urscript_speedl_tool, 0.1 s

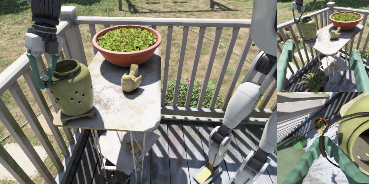R -325 377 492, -22 91 -34, 49 40 77, 0. L 246 231 179, -61 24 76, 79 24 56, 124. Camera 1386, -1 64 77, 100 2 0

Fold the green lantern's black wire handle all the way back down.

speedl(in_tool([0.000, 0.000, 0.000, 0.00, 0.00, 0.00]), a=5) # right
rq_move(193) # right
speedl(in_tool([0.000, 0.000, 0.000, 0.00, 0.00, 0.00]), a=5) # left
rq_move(0) # left
